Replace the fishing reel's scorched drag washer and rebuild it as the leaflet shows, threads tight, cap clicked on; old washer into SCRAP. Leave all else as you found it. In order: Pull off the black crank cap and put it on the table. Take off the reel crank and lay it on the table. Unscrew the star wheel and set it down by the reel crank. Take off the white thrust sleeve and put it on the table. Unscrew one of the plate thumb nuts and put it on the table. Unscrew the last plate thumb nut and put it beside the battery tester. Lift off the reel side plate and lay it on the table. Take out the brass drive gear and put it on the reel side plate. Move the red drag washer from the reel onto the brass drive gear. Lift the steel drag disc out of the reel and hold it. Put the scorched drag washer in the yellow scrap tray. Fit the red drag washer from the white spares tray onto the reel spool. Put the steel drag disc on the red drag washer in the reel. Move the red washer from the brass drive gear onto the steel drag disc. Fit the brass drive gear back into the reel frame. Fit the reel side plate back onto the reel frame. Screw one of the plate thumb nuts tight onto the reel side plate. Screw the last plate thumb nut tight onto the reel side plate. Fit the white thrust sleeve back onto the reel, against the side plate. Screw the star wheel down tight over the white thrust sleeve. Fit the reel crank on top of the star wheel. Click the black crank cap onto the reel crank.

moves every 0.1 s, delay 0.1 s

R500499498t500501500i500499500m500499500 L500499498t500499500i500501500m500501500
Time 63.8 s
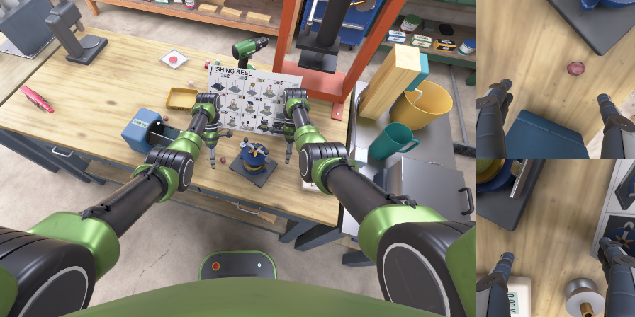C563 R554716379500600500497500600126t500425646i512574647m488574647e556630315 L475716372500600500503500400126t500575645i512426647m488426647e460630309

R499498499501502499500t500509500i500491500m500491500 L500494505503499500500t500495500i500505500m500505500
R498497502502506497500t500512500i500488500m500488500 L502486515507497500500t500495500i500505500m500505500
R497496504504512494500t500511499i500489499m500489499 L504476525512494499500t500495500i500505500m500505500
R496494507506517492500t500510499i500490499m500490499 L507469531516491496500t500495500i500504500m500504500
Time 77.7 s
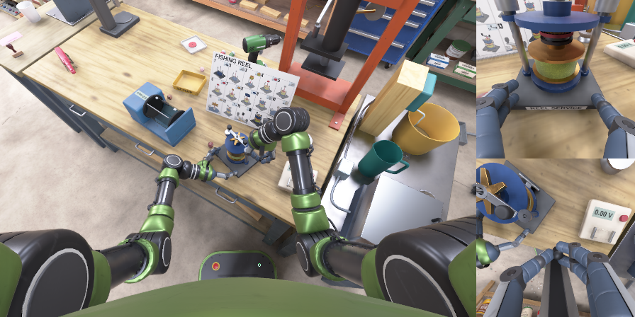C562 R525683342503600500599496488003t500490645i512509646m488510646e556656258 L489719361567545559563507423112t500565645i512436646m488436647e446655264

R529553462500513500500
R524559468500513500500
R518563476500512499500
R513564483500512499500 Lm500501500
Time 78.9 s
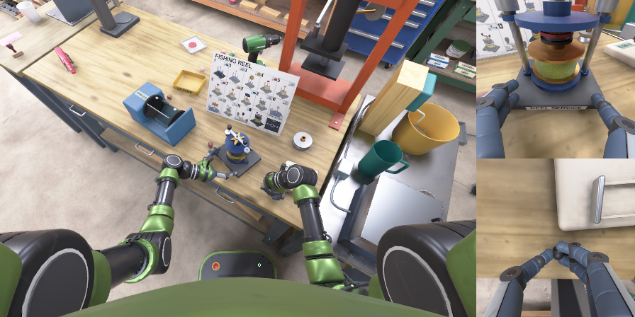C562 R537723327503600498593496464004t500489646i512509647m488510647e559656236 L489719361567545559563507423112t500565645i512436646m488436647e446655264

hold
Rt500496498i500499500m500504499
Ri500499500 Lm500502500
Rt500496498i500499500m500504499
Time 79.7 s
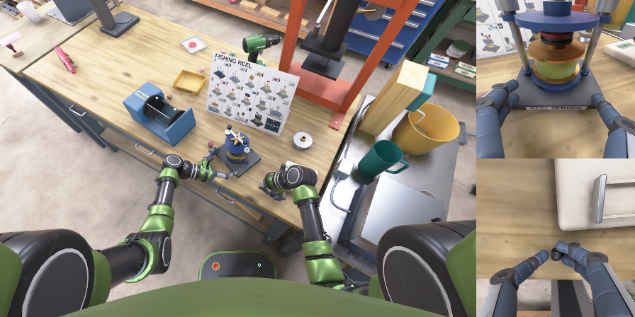C562 R537723327503600498593496464018t500479644i512509647m488518646e559656236 L489719361567545559563507423112t500565645i512436646m488436646e446655264

Rm500507501
Rt500500501m500507501
Rt500500501m500507500
Rm500505500
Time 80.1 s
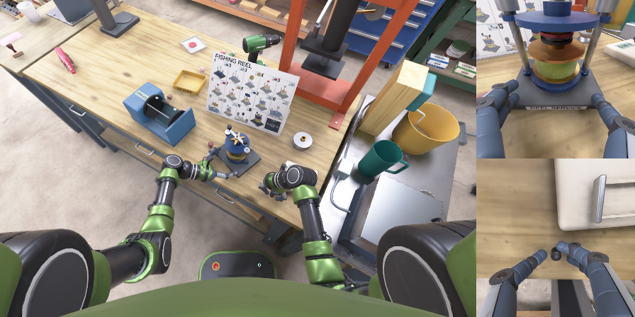C562 R537723327503600499593496464023t500478645i512510647m488525647e559656236 L489719361567545559564507423112t500565645i512436646m488436647e446655264

Rt500499501
hold
Rt500498500
Rt500497499i500514500m500495500
Rt500487499i500522500m500503500
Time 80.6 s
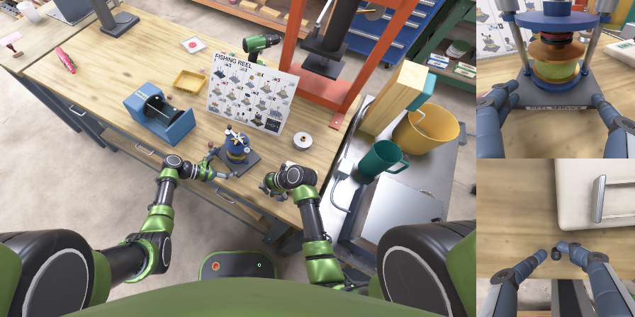C562 R537723327503600499593497464025t500478646i512510647m488529647e559656236 L489719361567545559564507423112t500565645i512436646m488436647e446655264

Rt500476499i500528500m500512500
Rt500466498i500529500m500522500
Rt500460496i500528500m500526500 Lm500503500
Rt500462494i500528500m500527500
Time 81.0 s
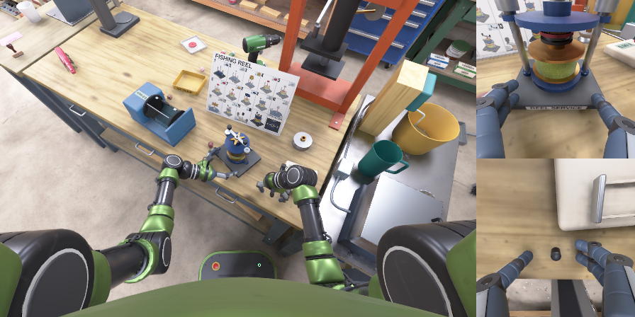C562 R537723327503600498593496464076t500450645i512542647m488543647e559656236 L489719361567545559564507423112t500565645i512436646m488436647e446655264

Rt500483499i500522499m500522499
Rt500499503m500513499 Lm500503501
Rt500506504
Rt500505503
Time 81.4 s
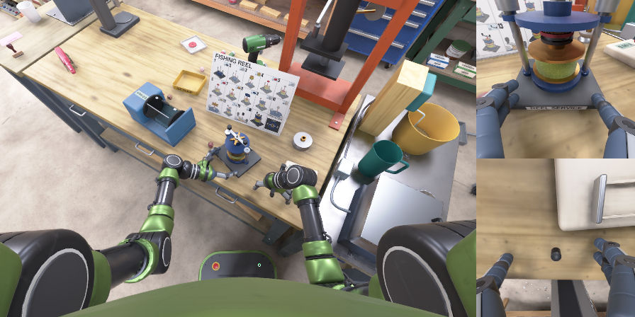C562 R537723327503600498593496464123t500428644i512568647m488568647e559656236 L489719361567545559564507423113t500565645i512436646m488436646e446655264

R500499500
R500492500
R498484500
R492472502500502500500
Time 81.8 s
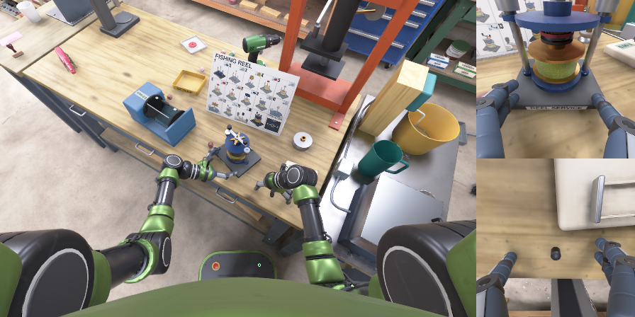C562 R537721327503600498593496464121t500430646i512568647m488568646e559656236 L489719361567545560564507423112t500565645i512436646m488436646e446655264

R483463505500503500500
R469458509500506500500
R456457513500507500500
R447458516500508501500 Lm500503501
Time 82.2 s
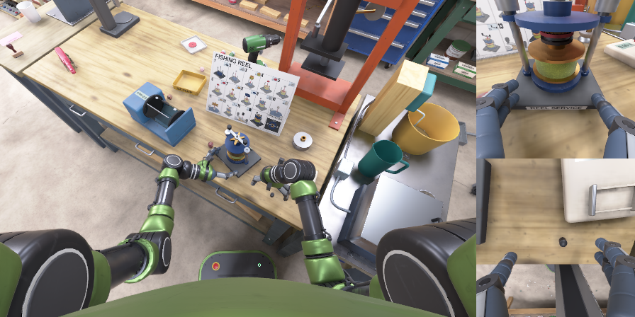C562 R530709329504600498591496459121t500430646i512568647m488568646e560656238 L489719361567545560564507423112t500565645i512436646m488436646e446655264

R442458519501509501500
R443458523501509501500 Lm500503502
R447457528501509501500
R455456537500509501500
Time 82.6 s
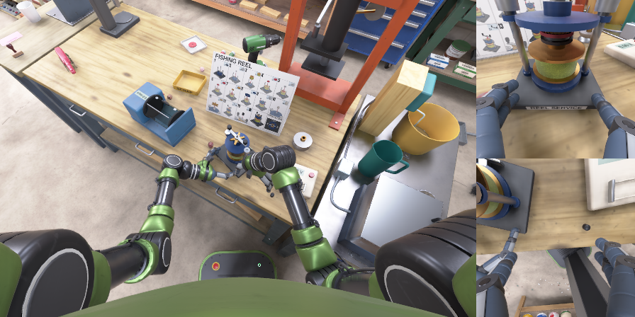C562 R513696335503600499587497451121t500430646i512568647m488568646e558657249 L489719361566545560564508423112t500565645i512436646m488436647e446655264

R464456544500509501500 Lm500503501
R474457552500509501500
R484458556500509501500
R492460560501509501500 Lm500503500
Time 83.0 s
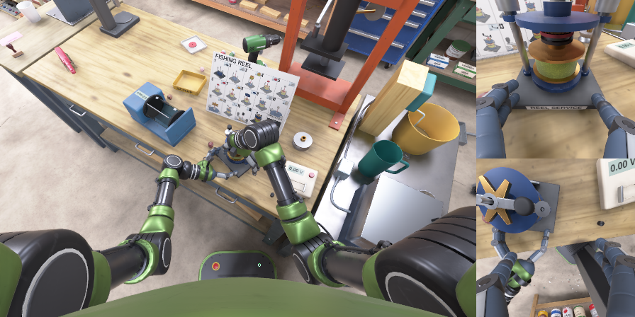C562 R504684348502600499582498443121t500430646i512568647m488568646e552656262 L489719361566545560564508424112t500565645i512436646m488436647e446655264

R497463560501509501500
R500469556501508501500
R501477548501507500500 Lt500498501
R501491534501505500500
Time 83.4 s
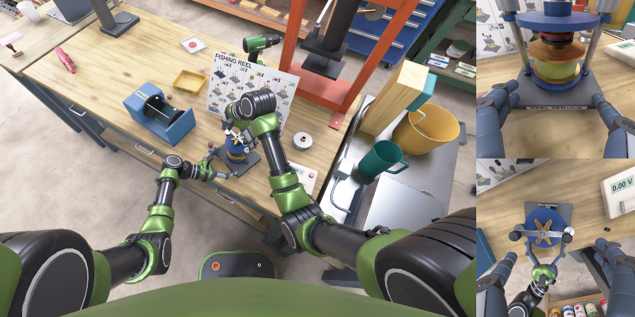C562 R502673366501600499577499436121t500430646i512568647m488568646e546651280 L489719361567545560564507423113t500566645i512436646m488436647e446655264

R501503520
R500507509
R500506503500501500500
Lm500502500
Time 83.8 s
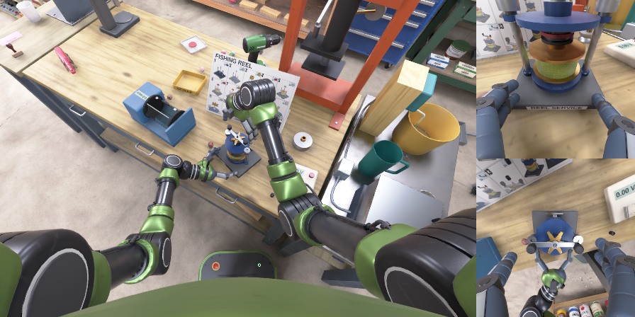C562 R502673373501600499574499433121t500430646i512568647m488568646e544648286 L489719361567545560564507423113t500566646i512436646m488436647e446655264

Lt500497500
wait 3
Lm500503501
hold
hold
R499508500500499500500 Lt500497501
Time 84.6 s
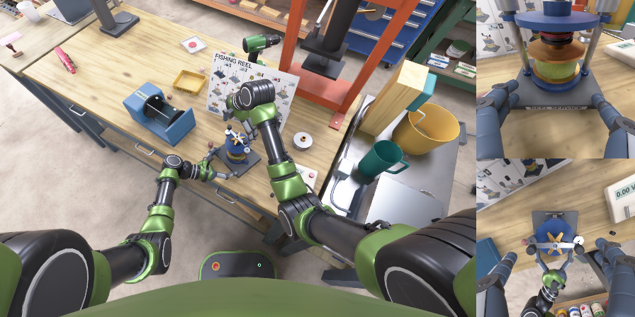C562 R502674373501600499574499433121t500430646i512568647m488568646e544648286 L489719361567545560564507423112t500565645i512436646m488436646e446655264

R499516500
R499521499 Lm500503501
R499520499
R499514499 Lm500503502
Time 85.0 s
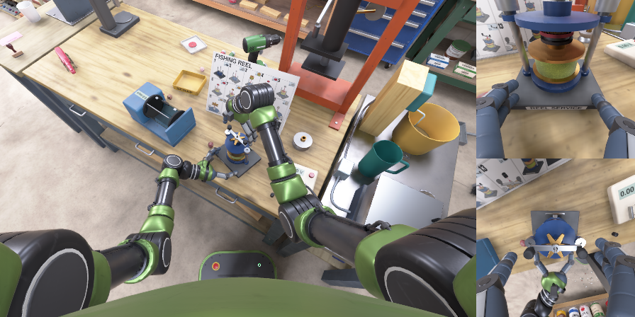C562 R502679373501600499575499433121t500430646i512568647m488568646e544649285 L489719361567545560564507423112t500565645i512436646m488436646e446655264

Lt500497502
hold
hold
Lt500498501m500503501
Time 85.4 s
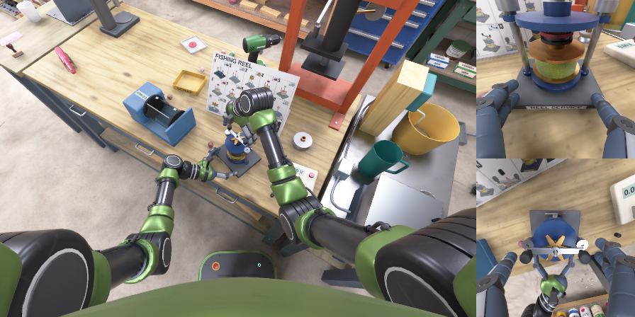C562 R502681373501600499575499434121t500430646i512568647m488568646e545649284 L489718361567545559563507423112t500565646i512436646m488436647e446655264

Li500503501m500502501
Rt500504500i500496500m500495500 Lt500493501i500506502m500505501
R500500500t500510500i500495500 Lt500487502i500510502m500508501
Rt500505500i500495500m500495500 Lt500485502i500510502m500510502
R500501500t500504500i500495500m500495500 Lt500487502i500506501m500510502
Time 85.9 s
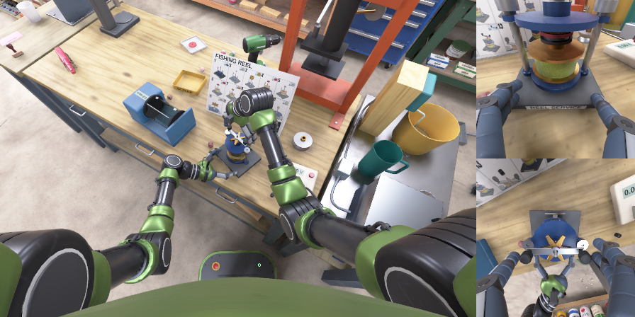C562 R502681373501600499575499434109t500438646i512563647m488563647e545649285 L489719361567545559563507423106t500563646i512445648m488435647e446655264

Rt500499500i500499500m500499500 Lt500490501i500501500m500509501
Rt500505501i500497501m500497501 Lt500495501i500496499m500507501
Rt500511501i500493501m500492501 Lt500497501i500494499m500505501
Rt500517501i500488502m500488502 Lt500498501i500494499m500504501
R500499500m500488501 Lt500499500i500495499m500503500
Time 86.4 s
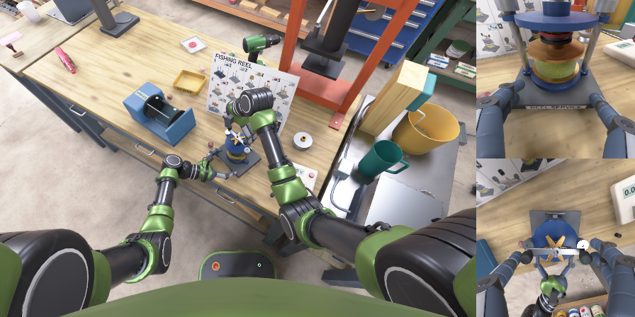C562 R502681373501600499575499434101t500441646i512557647m488561647e545649285 L489719361567545559563507423106t500562646i512443648m488436647e446655264

R500493499t500515500i500492500m500485501 Lt500499500m500502500
R500485499t500512501i500497500m500487501 Lt500499500i500497499m500501500
R501474499t500508501i500502499m500490501 Lt500500501
R502467500t500505501i500505500m500491502
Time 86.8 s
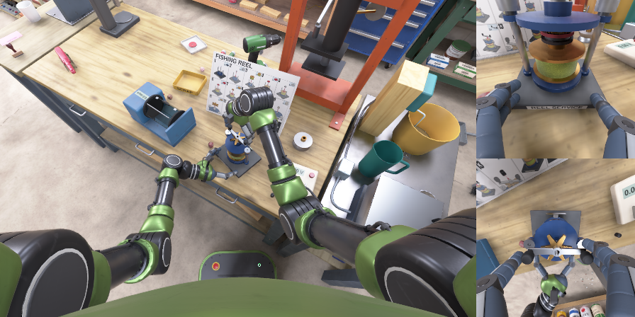C563 R502679373501600499575499433095t500443646i512548648m488562646e545649284 L489718361567545559563507423108t500563646i512439647m488437647e446655264

R509476505500501500500t500503500i500506499m500493501 Lt500501500
R517493511500503500500t500502500i500506499m500494501 Lm500500501
R527516518500505500500t500501500i500505499m500495501
R534535522500507500500t500501501 Li500499500
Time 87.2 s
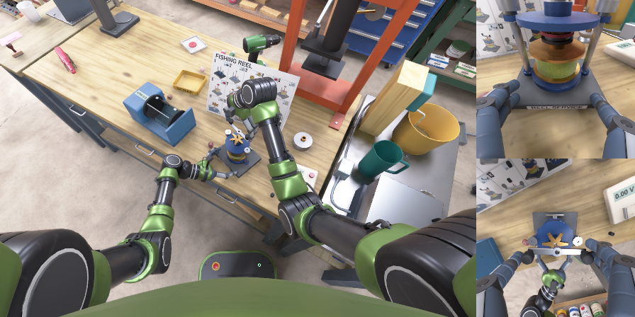C562 R505672375501600500574499432100t500441645i512555647m488562646e545648288 L489718361567545559563507423109t500563646i512438647m488437647e446655264

R537549524500508500500t500501501i500503500m500496501
R538557524500508500500
R537560524500509500500t500505501i500499501m500493501
R536561523501509500500t500510501i500494501m500490501
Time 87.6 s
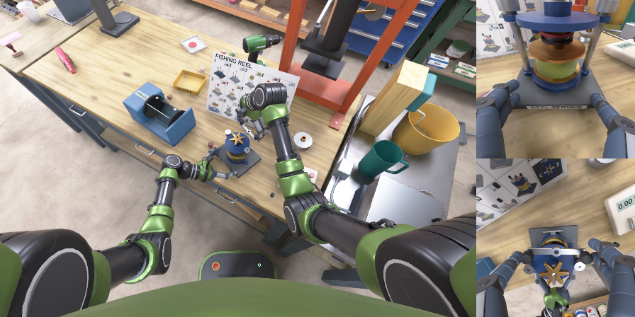C562 R516687382501600499568499427103t500440646i512558647m488561647e549648288 L489718361567545559563508423109t500563646i512437647m488437647e446655264

R533562521501509500500t500515501i500490501m500486502
R530562519501508500500t500515501i500491501m500485502
R522557514501507500500t500512501i500495500m500486502
R514549508t500507500i500501499m500488501
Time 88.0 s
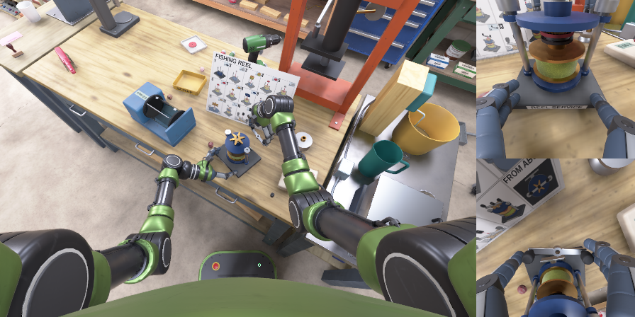C562 R526706389500600499561499421095t500444646i512549648m488563646e551647291 L489718361567545559563508423109t500563646i512437647m488437647e446655264

R507538504501503499500t500504500i500504499m500490501
R503526501t500502500i500506499m500491501
R501515500t500502500i500505499m500493501
R500508499500500500500t500502501i500504500
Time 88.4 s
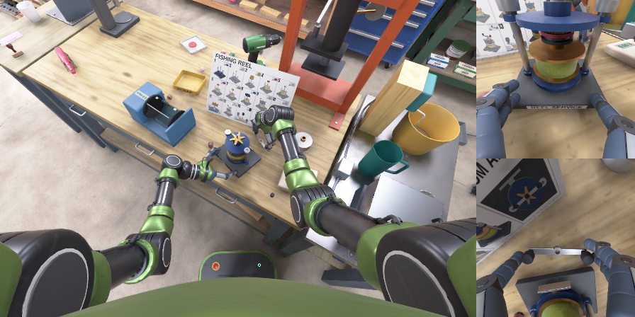C562 R529718390501600499558499418099t500442645i512553647m488562646e551646293 L489718361567545559563508423109t500563646i512437647m488437647e446655264

Rt500501501i500503500m500495501
R500501500i500503500
Rt500502500
Rt500505500i500499500m500492501
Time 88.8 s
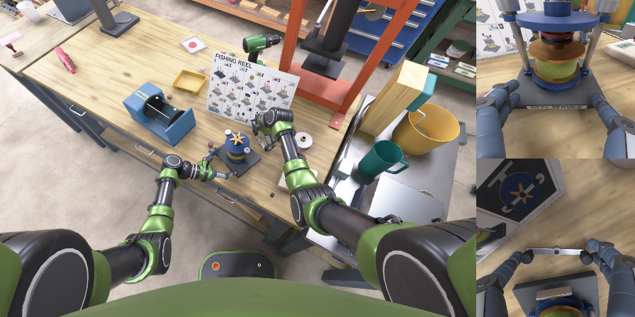C562 R529719390501600499558499419102t500440646i512557647m488561646e551646293 L489718361567545559563508423109t500563646i512437647m488437647e446655264

Ri500498500m500493501
Rt500501500i500499500m500498500
R500499500t500499500i500502500m500501500
R500498500t500497500i500504500m500502500
R500497500t500496500i500505500m500504500
R500492500t500495500i500505500m500504500
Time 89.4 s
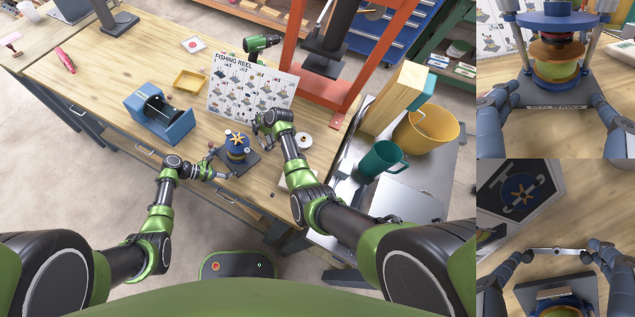C562 R529719390501600499558499419105t500439645i512558647m488563646e551646293 L489718361567545559563508423109t500563646i512437647m488437647e446655264

R499487500t500495501i500507500
R499483500t500496500
R499482499
R500487500
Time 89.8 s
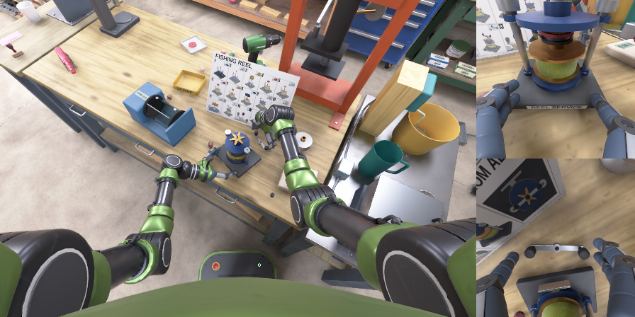C562 R529714391501600499558499419117t500433646i512566647m488567646e552647292 L489718361567545559563508423109t500563646i512437647m488437647e446655264

hold
R500497500
Ri500500499
hold
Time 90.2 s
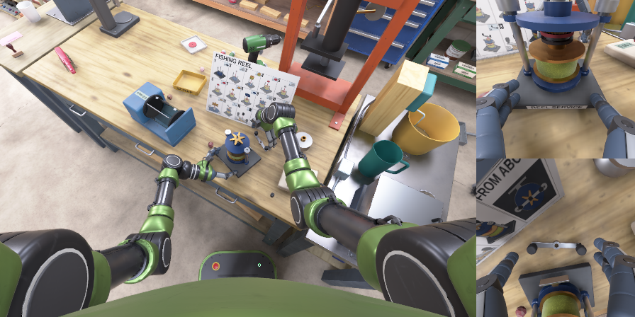C562 R529713390501600499558499419117t500433645i512566647m488567646e552647292 L489718361567545559563508423109t500563646i512437647m488437647e446655264

hold
R499486499500497500500t500505500i500496500m500494501
R496471497500494500500t500512500i500488500m500486500
R488454492500489500500t500512500i500487500m500487500
R479444486499486499500t500512500i500488500m500488500
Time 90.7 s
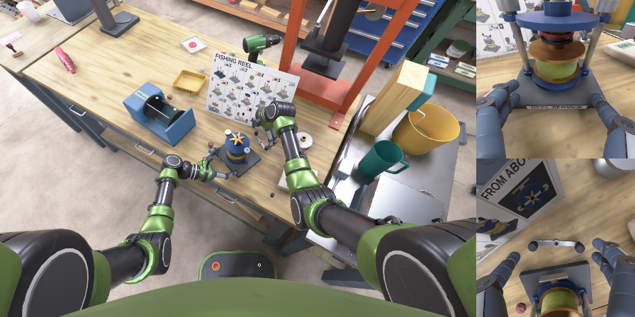C562 R528709390501600499560499420106t500438646i512561647m488561647e552647291 L489718361567545559563508423109t500563646i512437647m488437647e446655264

R468441478499484499500t500512500i500488500m500487500
R460443472499483499500t500512500i500487500m500487500
R453449467498483499500t500512500i500488500m500488500
R450455465498483499500t500503500i500498500m500498500
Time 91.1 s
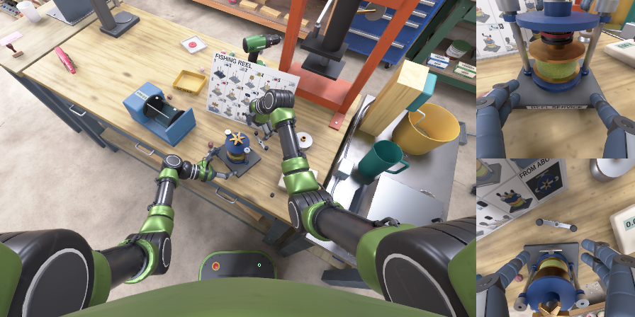C562 R520692385502600500572498430075t500453646i512545646m488545646e550648289 L489718361567545559563508423109t500563646i512437647m488437647e446655264

R451464466498485499500t500508499i500494500m500494500
R456473470499487500500t500502500i500499500m500499500
R468489478499491500500t500507500i500494500m500494500
R481502487499494500500t500501500i500499500m500499500
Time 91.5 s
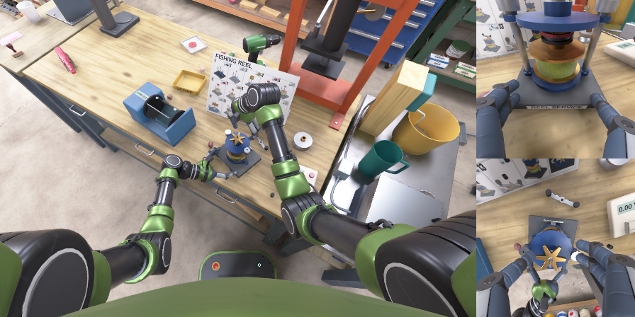C562 R504679373503600499583497445060t500462645i512539646m488538646e545648287 L489718361567545560563508423109t500563646i512437647m488437647e446655264

R491507493t500499500i500499500
Rt500498500
hold
hold
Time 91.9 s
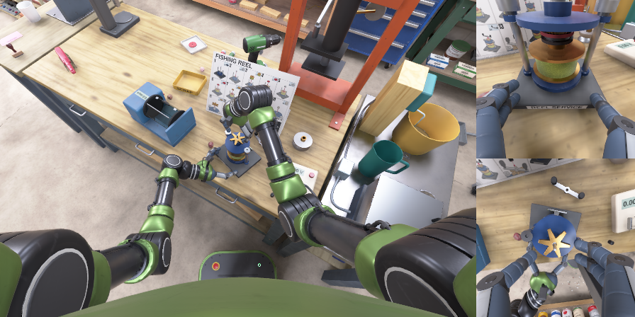C562 R501680371503600498585496448058t500462645i512537647m488537646e544649286 L489718361567545560564508423109t500563646i512437647m488437647e446655264

hold
R500501500
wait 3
R500508499
R501517499
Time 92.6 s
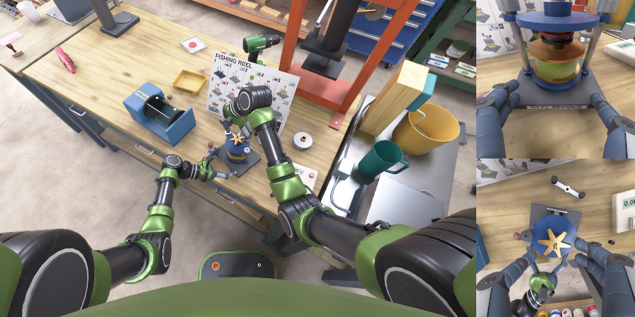C562 R501680371503600498585496448058t500462645i512537647m488537646e544649286 L489718361567545560563508423109t500563646i512437647m488437647e446655264

R501521498
R501520499
R500513499
hold
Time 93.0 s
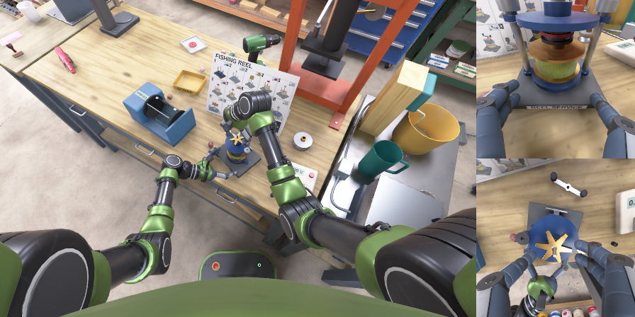C562 R501686370503600498585496448058t500462645i512537647m488537646e545649284 L489718361567545560564508423109t500563646i512437647m488437647e446655264

R500503500
hold
hold
hold
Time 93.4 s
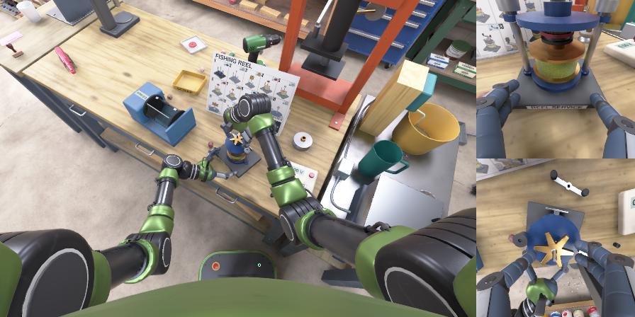C562 R501688370503600498585496448058t500462645i512537647m488537646e545649284 L489718361567545560564508423109t500563646i512437647m488437647e446655264

Rt500504500i500496500m500496500
R500501500t500512500i500488500m500488500
Rt500512500i500488500m500488500
Rt500512500i500488500m500488500
R500500500t500504499i500497499m500496499
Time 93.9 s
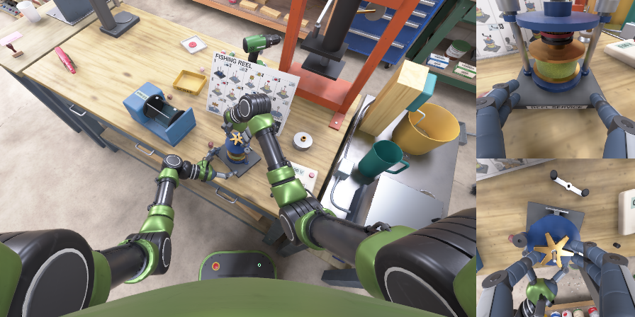C562 R501688370503600498585496448039t500472645i512527647m488530647e545649284 L489718361567545560564508423109t500563646i512437647m488437647e446655264

Rt500519494i500486496m500483496
Rt500529486i500479492m500474491
R501500500500497500500t500529487i500480493
R502499499500487500500t500529486i500477491m500488496
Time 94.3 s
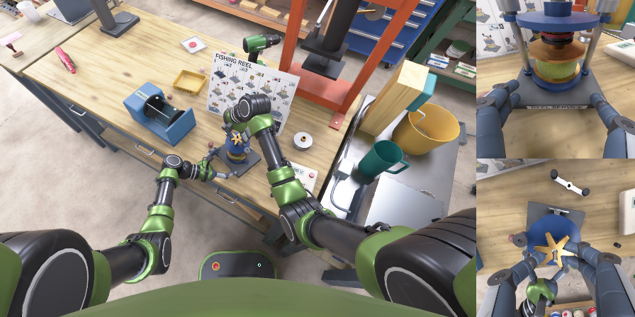C562 R501688370503600498585496448022t500479644i512521645m488515643e545649284 L489718361567545560564508423110t500564646i512437647m488437647e447655264

R503499499500476500500t500528486i500476490m500490496
R503499499500466500500t500530485i500474489m500488496
R504499499500461501500
R504499499500459501500
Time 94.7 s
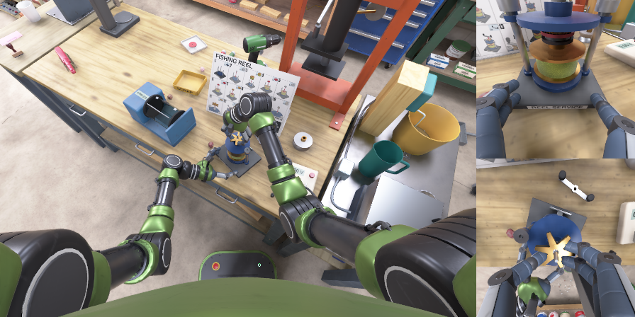C563 R501688370504600499595496470021t500480644i512520645m488515644e545648287 L489718361567545560564508423110t500564646i512437647m488438647e447655263

R504499500500459501500
R504499500500459501500
R504499501500461501500
R504499501500471501500
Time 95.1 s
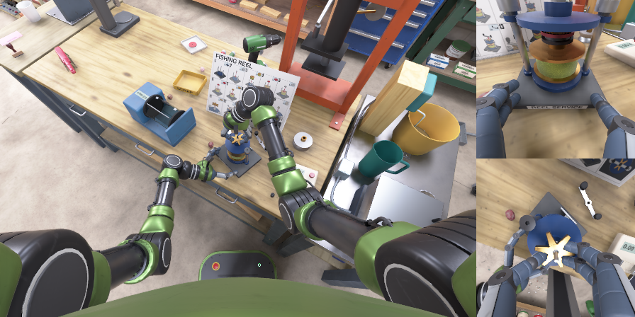C562 R502688370504600501599496512021t500480644i512520645m488515644e544646292 L489718361567545560564508423109t500563646i512437647m488437647e447655264

hold
R503499501500492500500
hold
hold
